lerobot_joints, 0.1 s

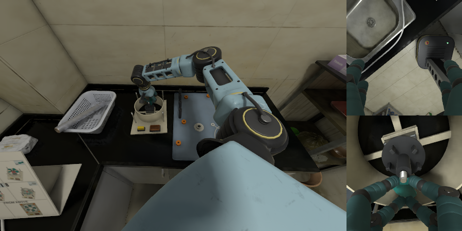R joints 92 48 -112 78 77 -71 5, 572 -367 83, 15 -26 -95, 87 50 0, 10, tips 18 -13 130, 19 13 130, -19 8 131, -19 -5 131. L joints 91 114 -54 136 -62 115 -62, 231 392 330, 0 0 -100, 0 -100 0, 112, tips 19 66 131, 19 -66 131, -19 -66 131, -19 66 131. Torso joints 670. Base. Head -48 51. Camera 103 -56 599, 42 -46 -78, -74 -67 0
{"right_j1.pos": 92.4, "right_j2.pos": 48.5, "right_j3.pos": -111.7, "right_j4.pos": 78.4, "right_j5.pos": 77.4, "right_j6.pos": -71.4, "right_j7.pos": 4.9, "right_grip.pos": 9, "right_thumb_x.pos": 18.4, "right_thumb_y.pos": -13.3, "right_thumb_z.pos": 130.4, "right_index_x.pos": 18.6, "right_index_y.pos": 12.7, "right_index_z.pos": 130.1, "right_middle_x.pos": -18.6, "right_middle_y.pos": 8.2, "right_middle_z.pos": 131.1, "right_ring_x.pos": -18.6, "right_ring_y.pos": -5.1, "right_ring_z.pos": 131.1, "left_j1.pos": 91.0, "left_j2.pos": 113.8, "left_j3.pos": -53.7, "left_j4.pos": 135.5, "left_j5.pos": -61.8, "left_j6.pos": 115.4, "left_j7.pos": -61.9, "left_grip.pos": 100, "left_thumb_x.pos": 18.6, "left_thumb_y.pos": 66.1, "left_thumb_z.pos": 131.0, "left_index_x.pos": 18.6, "left_index_y.pos": -66.1, "left_index_z.pos": 131.0, "left_middle_x.pos": -18.6, "left_middle_y.pos": -66.1, "left_middle_z.pos": 131.0, "left_ring_x.pos": -18.6, "left_ring_y.pos": 66.1, "left_ring_z.pos": 131.0, "t1.pos": 669.6, "forward.pos": 0.0, "left.pos": 0.0, "turn_left.pos": 0.0, "pan.pos": -48.0, "tilt.pos": 51.3}

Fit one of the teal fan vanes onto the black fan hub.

{"right_j1.pos": 92.3, "right_j2.pos": 48.4, "right_j3.pos": -111.7, "right_j4.pos": 78.4, "right_j5.pos": 77.4, "right_j6.pos": -71.4, "right_j7.pos": 4.9, "right_grip.pos": 17, "right_thumb_x.pos": 18.4, "right_thumb_y.pos": -19.2, "right_thumb_z.pos": 130.3, "right_index_x.pos": 18.6, "right_index_y.pos": 19.1, "right_index_z.pos": 130.1, "right_middle_x.pos": -18.6, "right_middle_y.pos": 15.7, "right_middle_z.pos": 131.0, "right_ring_x.pos": -18.6, "right_ring_y.pos": -14.1, "right_ring_z.pos": 131.1, "left_j1.pos": 91.0, "left_j2.pos": 113.8, "left_j3.pos": -53.7, "left_j4.pos": 135.5, "left_j5.pos": -61.8, "left_j6.pos": 115.4, "left_j7.pos": -61.9, "left_grip.pos": 100, "left_thumb_x.pos": 18.6, "left_thumb_y.pos": 66.1, "left_thumb_z.pos": 131.0, "left_index_x.pos": 18.6, "left_index_y.pos": -66.1, "left_index_z.pos": 131.0, "left_middle_x.pos": -18.6, "left_middle_y.pos": -66.1, "left_middle_z.pos": 131.0, "left_ring_x.pos": -18.6, "left_ring_y.pos": 66.1, "left_ring_z.pos": 131.0, "t1.pos": 669.6, "forward.pos": 0.0, "left.pos": 0.0, "turn_left.pos": 0.0, "pan.pos": -48.0, "tilt.pos": 51.3}
